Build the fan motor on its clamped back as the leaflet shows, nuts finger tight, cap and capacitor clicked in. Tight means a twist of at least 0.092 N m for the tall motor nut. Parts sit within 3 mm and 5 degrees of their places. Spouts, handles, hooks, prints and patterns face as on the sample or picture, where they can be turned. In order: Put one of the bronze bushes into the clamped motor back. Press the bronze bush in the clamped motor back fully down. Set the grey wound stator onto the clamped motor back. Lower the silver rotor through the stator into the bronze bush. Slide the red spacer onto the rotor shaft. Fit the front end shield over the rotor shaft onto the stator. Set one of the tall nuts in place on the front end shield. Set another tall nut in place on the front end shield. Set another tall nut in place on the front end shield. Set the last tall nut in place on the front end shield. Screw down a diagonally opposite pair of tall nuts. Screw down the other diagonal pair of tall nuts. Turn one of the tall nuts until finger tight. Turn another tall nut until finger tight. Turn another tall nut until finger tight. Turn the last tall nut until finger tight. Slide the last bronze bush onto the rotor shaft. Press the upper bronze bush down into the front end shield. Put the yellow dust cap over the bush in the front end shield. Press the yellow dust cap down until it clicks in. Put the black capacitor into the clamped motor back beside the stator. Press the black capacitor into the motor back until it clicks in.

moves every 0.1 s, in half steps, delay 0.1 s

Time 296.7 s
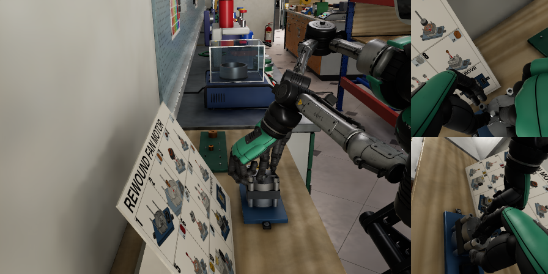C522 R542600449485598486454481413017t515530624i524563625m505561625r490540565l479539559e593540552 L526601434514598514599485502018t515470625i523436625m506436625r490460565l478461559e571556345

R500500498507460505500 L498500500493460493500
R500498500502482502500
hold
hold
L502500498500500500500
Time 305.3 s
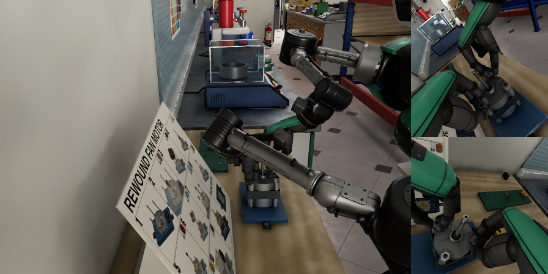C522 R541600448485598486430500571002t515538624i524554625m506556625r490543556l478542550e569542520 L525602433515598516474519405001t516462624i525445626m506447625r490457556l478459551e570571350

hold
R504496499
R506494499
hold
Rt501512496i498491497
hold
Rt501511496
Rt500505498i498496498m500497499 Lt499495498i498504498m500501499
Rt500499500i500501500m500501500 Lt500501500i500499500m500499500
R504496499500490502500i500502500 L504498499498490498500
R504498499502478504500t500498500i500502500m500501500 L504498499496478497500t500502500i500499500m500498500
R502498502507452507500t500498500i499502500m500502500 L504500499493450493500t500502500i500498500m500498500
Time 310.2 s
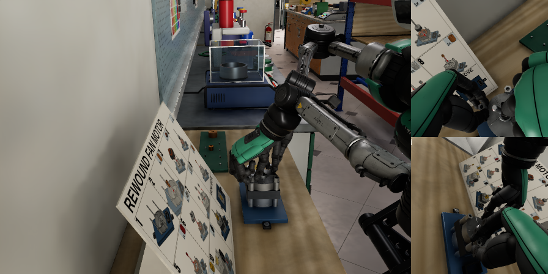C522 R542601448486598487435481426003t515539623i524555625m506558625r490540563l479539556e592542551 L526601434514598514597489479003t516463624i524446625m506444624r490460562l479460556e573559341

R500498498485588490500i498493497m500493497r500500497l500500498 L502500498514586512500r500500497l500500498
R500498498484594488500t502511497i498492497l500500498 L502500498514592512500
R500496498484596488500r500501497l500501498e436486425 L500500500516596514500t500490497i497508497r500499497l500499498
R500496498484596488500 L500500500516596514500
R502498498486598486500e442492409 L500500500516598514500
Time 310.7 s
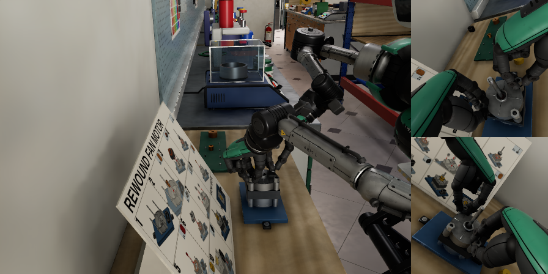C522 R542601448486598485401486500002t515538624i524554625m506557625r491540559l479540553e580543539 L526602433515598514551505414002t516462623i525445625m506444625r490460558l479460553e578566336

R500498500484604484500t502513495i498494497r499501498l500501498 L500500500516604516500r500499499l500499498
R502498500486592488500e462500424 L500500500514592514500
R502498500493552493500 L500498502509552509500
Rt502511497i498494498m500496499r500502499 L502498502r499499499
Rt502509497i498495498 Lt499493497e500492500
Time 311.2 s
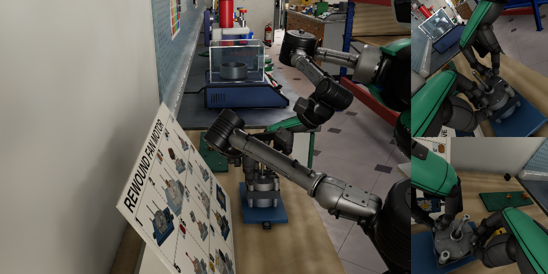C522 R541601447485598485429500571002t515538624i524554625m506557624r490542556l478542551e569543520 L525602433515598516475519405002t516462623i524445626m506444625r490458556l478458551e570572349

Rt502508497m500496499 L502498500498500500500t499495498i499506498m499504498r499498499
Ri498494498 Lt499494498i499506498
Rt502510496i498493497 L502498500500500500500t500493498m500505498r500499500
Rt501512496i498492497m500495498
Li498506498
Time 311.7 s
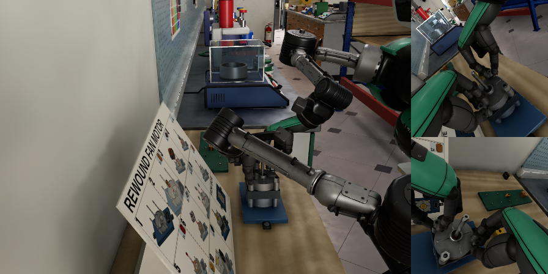C522 R542601448485598485430500571003t515538624i524554625m506557625r490543556l478542551e569542520 L526602433515598515474519405003t515463623i524446625m506444625r489457556l478458550e570571349

Lt501491498
Rt502512496 Lt501491497
hold
Lt501490497
Lm499506497
Rt501510497i498493498m500496499 Li498507497
Rt501504499i499497499m500498500 Lt501493498i499504498m500504498r500501501l500501501
R502498500500498500500t500499500i500501500m500501500 L502498502500498500500t500500499i500498499m501498499r500502504l501502503
R502498500502488502500t500499500 L502498502498488498500t500506501i500492500m501494500r500501506l501502505
R502498500504474503500t500498500i500502500m500502500 L502498500496474497500t500507501i500492500m500493500r500502508l501502507
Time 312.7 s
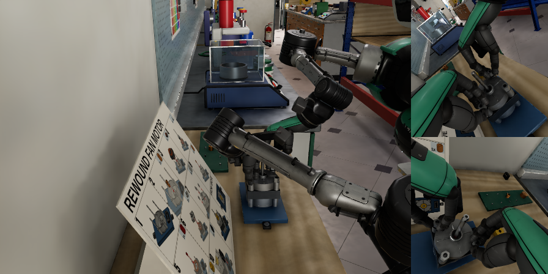C522 R542600447486598485429500570004t515537624i525555626m506558625r490543556l478542551e569542520 L526602433515598515476518405005t515463624i524444625m506442625r490458558l478459552e570571349

R502498502509446509500t500498500i500502500m500502500e521486542 L504498499491444491500t500507501i500492501m500494501
R500500502512414513500t500495500i500505499m500505500 L504498499488414487500t500504500i500497500m500497500l500501504
R500500502514402514500t500495500i500507499m500507500r500499502l500499501 L502498500486402488500t500501500m500499500r500500502
R502500502516404514500i499506500r500498506l500498505e558502589 L502500502486402486500m500501500
R500500502516406512500m500501500r500498505l500499504 L502498502488404485500
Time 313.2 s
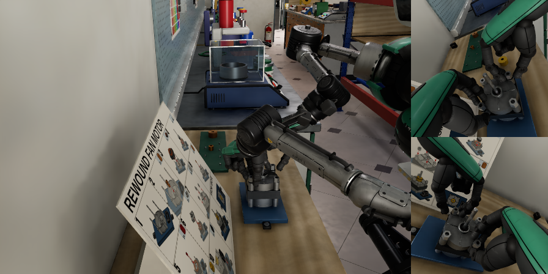C522 R542601448486598485401487511016t515532624i525562625m506564625r490543556l478541551e576541534 L526602433514598514541507409019t515470624i524436625m506436625r490460565l478461559e577567338

R498500502514406512500t500499500r500498507l501499506 L500496502488406487500
R501502504514408512500 L500500502488408487500
R499500504511416511500i500499500r500499504l501499504e547492538 L498498502488416487500e475476523
R498500502511424509500l500500502 L498498502488424487500
R496498502509430509500r500500502e519476506 L498500500489428489500
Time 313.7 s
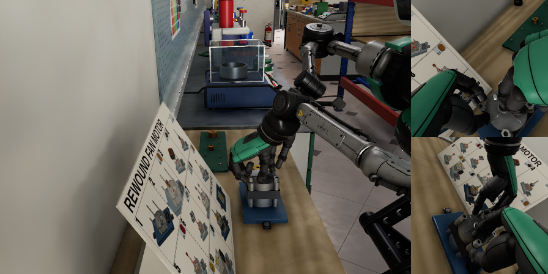C522 R542601448486598487428481434018t515531624i524564626m506563625r490540565l479539559e591541550 L526601434514598515594491468018t515470624i524436625m506437625r490460566l478461559e576559338

R496496502509436509500l500500501 L498496502491434491500
R500496498507440509500m501502501 L500498502491438491500
R499498494509440507500m501503501e484534500 L500500500491440489500
R498500496507452505500 L498500498493456493500e479486541
Re492526499 L498500500496480497500
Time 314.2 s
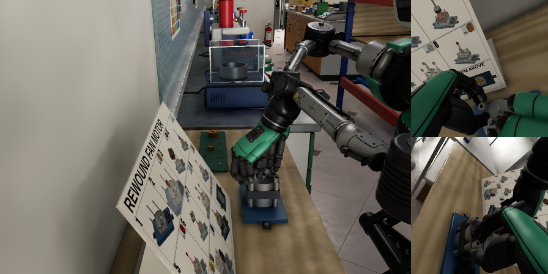C522 R542600448486598486476483404017t515531624i524563626m507563625r490540566l479539560e592541551 L526601434514598515595482526018t515470624i524436625m506437625r490460566l478461559e568556350

R500498502500494502500
hold
L504500499500500500500
hold
hold
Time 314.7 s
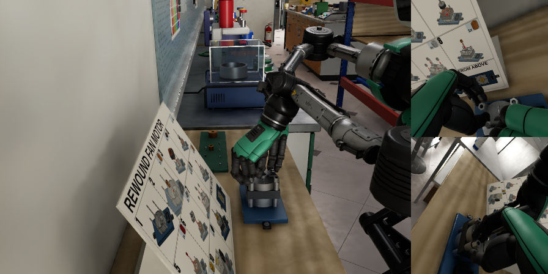C522 R542600448485598486482483403018t515531624i524563626m507564625r490540566l479539560e591544551 L526601434514598514593482531018t515470624i524436625m506437625r490460566l478461559e567554352

hold
Rt500502500i500496500m500497500 Lt500497500i500502500m500503500
Rt500504500i500494500m500495500 Lt500495500i500504500m500505500
R500500498500502500500t500504500 Lt500495500i500504500m500505500
Rt500504500i500494500m500495500 L500500500500502500500t500495500i500505500m500506500
Rt500504500i500494500m500494500 L500500500t500495500i500505500m500500499
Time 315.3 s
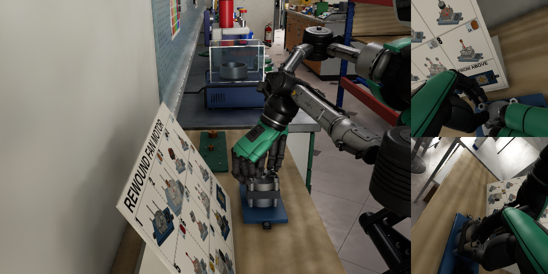C522 R541600448485598486482483403010t515534624i524558626m507560625r490540566l479539560e591544551 L526601434514598514593482531011t515466625i524440625m506440626r490460566l478461559e567554352

R502498502500502500500t500504500 L500500500500504500500t500499500i500505500
R502498502500508498500t500502499i499498499m499498499 L502500500502508502500t500500499i500505500m500499499
R500500502498518496500t501507498i498497498m499496497r500500498l500500498 L502500500502518504500i500506500
R500500502495538495500t501511496i498494497m499494496r500500497l501500497 L502498500505536505500t500496499i499501499
R502500502493554493500t502510497e509496509 L500498500507552507500t500492498i499502498m500502499r500500499l501499499
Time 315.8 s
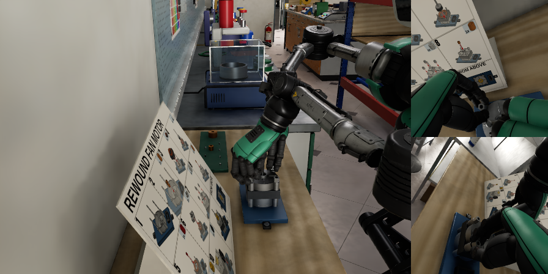C522 R541600448486598486475483405005t515536624i524555626m506557626r490540566l479539559e592543551 L526601434514598514596483523007t515465624i525445626m506440625r490460566l478461559e568555350

R502500500491560493500t501507498m500496498r500500497l501501497 L502498498509562509500t501488497i498504497m500505498r500500497l501500497
R502500498489568491500t501507497m500495497r500500497 L502500498511568509500t501487496i498507497m500506497
R502498498487576490500t501508497i498493497m500494497l500500498e483522492 L500498498511574511500t501487496r500500497l501500497e534512453
R502498498487582490500t502509497r500500497l500500498 L500498498514580512500r500500497l501499497
R502496498487586490500t502510497i498492498l500500498 L500498498514584512500t500488496m499506498
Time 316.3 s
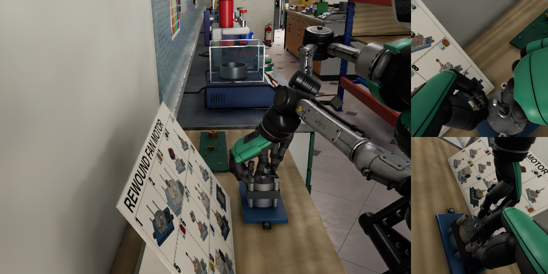C522 R542601448486598486426481436003t515538623i524555625m506557625r490540561l479540555e591545551 L526601434515598514593491466004t516462624i524445625m507440625r490460563l479461557e575559339

R502498498484590488500r500500497l500501498e445494447 L499500496514590514500r500500497l500500498
R502498498484592488500i498492497m500493497r500501497l500501498 L499500496514592514500r500499497l500500498
R502496498486594488500 L498498498516594514500
R502498498486598486500e438494407 L498500498516598514500
R502498498484604484500t502511496r499501499l500501499 L498500500516604514500t499489496m500506497r500499498l500499499
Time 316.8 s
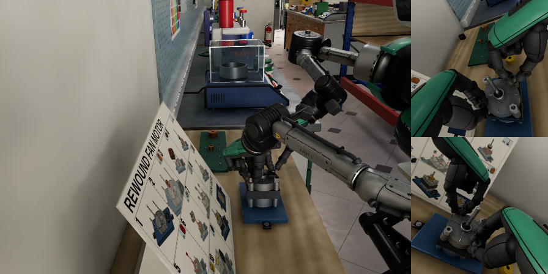C522 R542601448485598485402488514003t515538624i524554626m507556625r491541557l479541552e577545536 L526601433515598514538507408003t516461624i524445625m506441625r490459559l479460553e577565337

R502496498486596486500e461484412 L498498500516598514500
R502496500493560491500 L498498502511560509500
Rt502512496m499494498r500502499 L501498504504522503500t498489496r499499499l500499499
R504498499
hold
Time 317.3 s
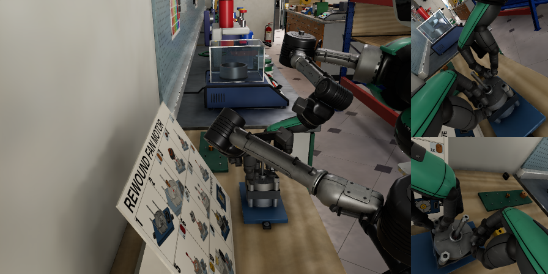C522 R541601448484598485430500571002t514538624i524554625m506556624r490542556l478542551e569543520 L526602433515598515474519405002t516461624i524445625m506441625r490458557l478459552e571570349

Rt501508497i498495498m500496498 Lt498492497i499504499m500504498
Rt500502500i500498500m500499500r500499500e502486498 Lt499498500i500501500m500501500
R502498500500496500500t500499500i500501500m500501500e504478499 L498498502500496498500t500501500i500499500m500499500
R502498500502484500500t500498500i500501500m500501500e509474509 L500498502498484496500t500501500i500499500m500498500
R502498502504466503500t500498500i500502500m500502500 L500498502495466495500t500501500i500498500m500498500
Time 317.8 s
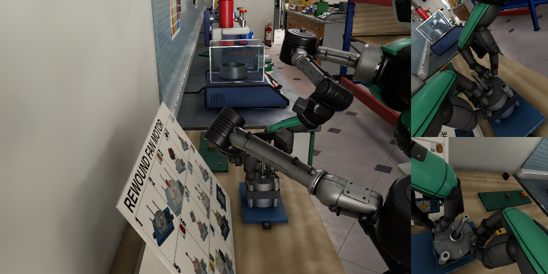C522 R542600447484598485429499571004t514537624i525555626m506557625r490542556l478542551e569541520 L526602433515598515475518405004t516462624i524445625m506440625r489458557l478458551e570571349

R500500502511434509500t500497500i500502500m500503500 L502500500491434491500t500502500i500498500m500497500e530482450
R500500502516408512500t500495500i500506499m500506500r500499502l500499501 L502500500486408488500t499505499i500494499m500496500r500500502l500501501
R502498502516402514500i499507499m501506500r500497503l501498503 L502498502486400486500t499506500i500493500m500498500r501502503
R502500502514404514500i499505499m501503500r500499506l501497504 L502498504488402485500i499493500r501502506l501502505
R498500502514406512500i499502500l501499505 L502498504488406485500i500497500r500500504l501501504
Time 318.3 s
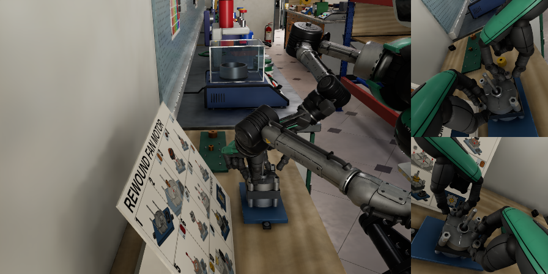C522 R542600448486598486402488515015t514532624i524561625m506563625r490541558l478541552e577539535 L526602433514598514538508408014t516467624i524439625m506436625r490458558l478459552e577566337

R499500504514406512500t501499501r500500504l500499504e561510569 L500498502486406486500r500500503
R501500504514410512500l500500503 L498498500486410488500i500501500r500500502l500500502
R500500502511420511500r500500502 L498498502489418489500r500500502
R498498502509426509500r500500502l500500502 L498498502491424489500r500500502l500500502
R496498502509430509500r500500502e517478506 L498500500491430489500r500500502
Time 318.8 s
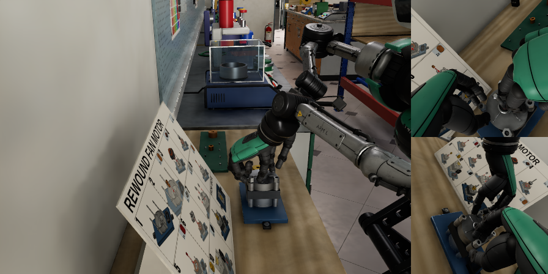C522 R542601448486598487426481436018t515530625i524563625m507564625r490540563l479539558e591541550 L526601434514598514593492465018t515470625i524436625m506436625r490459563l478461557e576558339

R496498501509434509500m500501501r500500502 L500500500489436489500l500500502
R498498496509438509500e492512497 L500498500489438489500
R498500496509442507500e484546500 L500500500491442491500r500501501
R500500500504462503500 L498500502495462495500
hold
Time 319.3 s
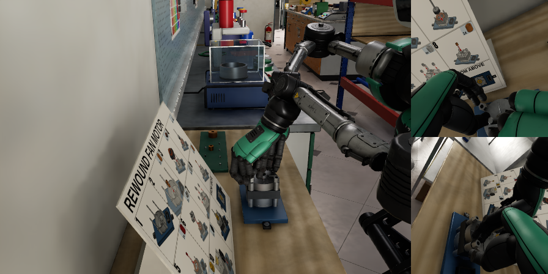C522 R542600448485598486471483406018t515530625i524563625m507563625r490540566l478539559e591543551 L526601434514598514597483520018t515470625i523436625m506436625r490459565l478461559e568555351

R502498500500496502500
R502500498
hold
L500500500
hold
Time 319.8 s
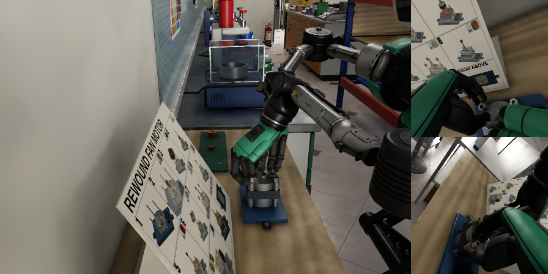C522 R541600448485598486483483403018t515530625i524563625m506564626r490540566l478539559e591545551 L526601434514598514593482531018t515470625i523436625m506436625r490460566l478461559e567555352

L500500500
hold
hold
R500500500500502500500t500503500i500499501m500497500 L500500500t500497500i500501500m500502500
Rt500506500i500496501m500494500 Lt500495500i500504500m500505500
Ri500495500 Lt500495500
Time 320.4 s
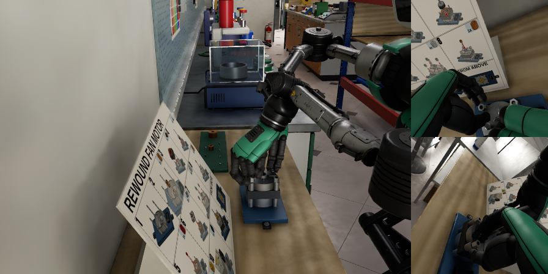C522 R541600448485598486482483403017t515531625i524563625m506563626r490540566l478539559e591545551 L526601434514598514593482531018t515470625i523436625m506437625r490460566l478461559e567555352

R500498500500502500500t500506500i500493500m500494500 L500500500500502500500t500495500i500504500m500505500
Rt500506499i500493499m500499499 Lt500495500i500504500m500505500
R502500500500502500500t500501499i500495499 L500500500500502500500t499500500i500504500m501500500
R502500500500508498500t500506498i499497498m500497498 L502500500500508502500i500505500
R500498500498518496500t501510496i499497498m499493497r500500497l501500498 L502500500502518502500i500505500m500499499
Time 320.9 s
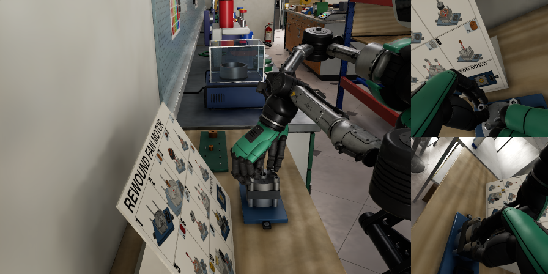C522 R541600448485598486480483403006t515536625i524556626m507559625r490540566l478539559e591544551 L526601434514598514594482529008t515465625i524443625m506441626r490460566l478461559e567555352

R500498500495538495500t502513496i499496498m499492497 L502500500505538505500
R502500500491554493500t502510497i499497499m499494498r500500497l501501497e511496507 L502498498509554509500t500493498i500501499m499503499l501500500e525506457
R504498498489562493500i499495498r500500497l501500497e505524509 L502498498509562509500t501488496i499502498m500505498r500500497l501500498e520502469
R504498498489572489500t501510497i498494498r500500497e492542501 L501500496511572511500i499503498m500506498
R502500498486584488500t502512496m500494498r500500497l500500498 L501500496514584512500t500489497i499504498r500500497l501500497
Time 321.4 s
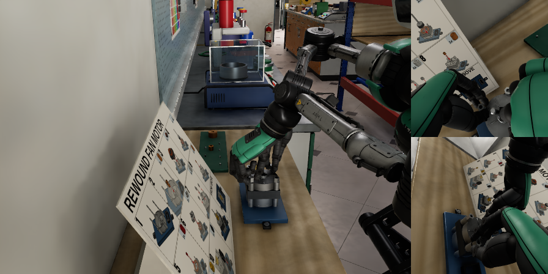C522 R542601448486598486441481422003t515538624i524556625m505557625r490540562l479539556e593545552 L526602434515598513598487486005t516464624i524445625m506442625r490460565l479460558e572556344

R501498496484592488500i498494498m500494497r500500497l500500498 L501500496514590514500r500500497
R501496496485594490500l500500498 L500500498514592514500t499489497i498506498m500506498r500500497l500500498
R500498498486592488500i499493498r500501497l500501498e437494435 L500500498516592512500t499488496m500507497r500500497l500500498
R500498498486594488500l500501498 L498500498516592512500r500500497l500500498
R500496498486596488500 L498500498514594514500l500499498e483548528
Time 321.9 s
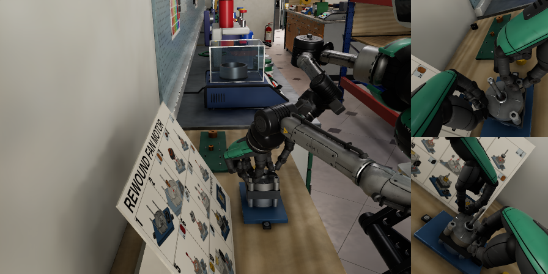C522 R542601448486598485401485494003t515538624i524556625m505556624r491540558l479540553e582549544 L526602433515598514555504417003t516462624i523445625m506442625r490460560l479460555e578563336

R502498498484600486500e440500409 L498500500514600516500i499507497r500499497l500499498
R502498498484604484500m500495498r499501499l500501499e452474405 L498500500516606516500
R502498498488584487500e470458423 L500498502514586512500
R502498500497544492500 L500498502509544507500t500488496i498506498r499499499l500499498
Rt502513495r500502499
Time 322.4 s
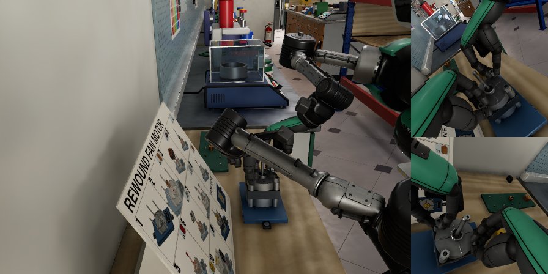C522 R541601447484597484426499567003t515538624i524555625m505556625r490541556l478541551e569545522 L526602433515598515480518404002t516462624i524445625m506443625r491460557l479459552e571571348

L502498502498502500500
Rt502511497i498495498m501495499 Lr500498499
R502498500500500500500t501508497m501496499 Lt500490496i499505498m500504498
Rt501504499i499498499m500498500e502488498 Lt499491497i499504498m500503498r500499500l500500501
Rt499500500i500499500m499500500 Lt499498498i500499499m500500499r500501502l501501503e500506502
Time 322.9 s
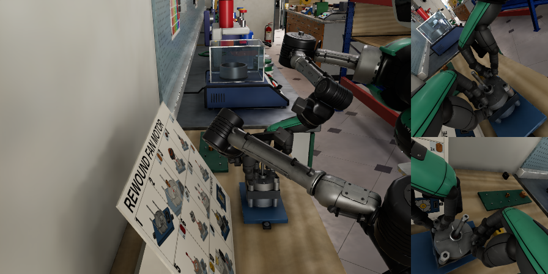C522 R542601448485598485430500571003t515538624i524556626m506556625r490543556l478541551e568544520 L526602433515598515474519405003t517462624i524444625m506443625r490457556l478458551e570571349

R502498500500492502500i501500500m499501500e507476507 L502498502500492498500t498505500i500494500m500495500r500502507l501502507
R502500500502478502500t500499500i500501500m500502500e512472513 L502498502498480496500t498508500i500493500m500494500r500501505l500502505
R500500502507454505500t500498500i500502500m500503500 L502498500493454495500t498507501i500493501m500494501r500501503l500501503
R500500502511422511500t500497500i499503500m500504500 L502502500487420490500i500496501r500500502l500500502
R500498502516404514500t500494499i500506499m500507500r500498504l500500502 L502500500486402486500t500501500i500499500m500499500
